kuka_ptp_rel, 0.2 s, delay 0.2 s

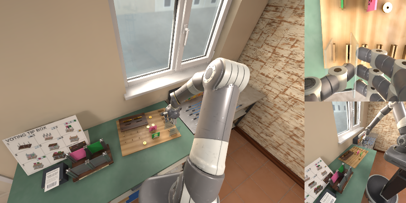R joints 31 39 23 112 -35 32 -9, 580 -95 174, 11 2 -99, 97 19 11, 0, tips 0 -12 175, 30 10 177, 0 9 177, -30 9 178. Torso joints 870. Base. Camera 21 144 963, 71 -11 -70, -15 -99 0

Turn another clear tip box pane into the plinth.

PTP_REL {A1 -3.79, A2 -2.80, A3 1.66, A4 1.17, A5 0.68, A6 2.34, A7 1.82}
